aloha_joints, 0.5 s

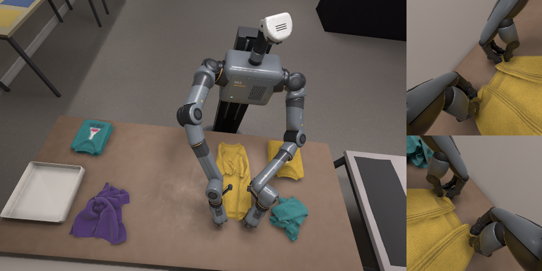R joints 89 34 -122 73 73 -17 58, 709 -82 17, -4 -1 -100, 92 39 -4, 0, tips 18 43 121, 25 58 124, 6 58 125, -13 53 121. L joints 47 22 -46 68 37 -57 23, 704 64 17, -5 0 -100, -93 37 5, 0, tips 18 -43 121, 25 -59 124, 6 -59 124, -13 -54 121. Torso joints 651. Base. Camera 846 -233 1085, -50 2 -87, -8 99 7
[0.826, 0.388, -0.802, 1.182, 0.643, -0.987, 0.410, 0.00, 0.018, -0.043, 0.121, 0.025, -0.059, 0.124, 0.006, -0.059, 0.124, -0.013, -0.054, 0.121, 1.560, 0.597, -2.134, 1.266, 1.269, -0.304, 1.018, 0.00, 0.018, 0.043, 0.121, 0.025, 0.058, 0.124, 0.006, 0.058, 0.125, -0.013, 0.053, 0.121, 0.651, 0.000, 0.000, 0.000]

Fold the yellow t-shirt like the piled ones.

[0.809, 0.406, -0.794, 1.231, 0.624, -0.992, 0.425, 0.00, 0.021, -0.063, 0.112, 0.024, -0.042, 0.118, 0.006, -0.051, 0.121, -0.013, -0.052, 0.121, 1.561, 0.634, -2.118, 1.310, 1.167, -0.311, 1.093, 0.00, 0.020, 0.063, 0.112, 0.024, 0.043, 0.118, 0.006, 0.050, 0.120, -0.013, 0.052, 0.121, 0.651, 0.000, 0.000, 0.000]
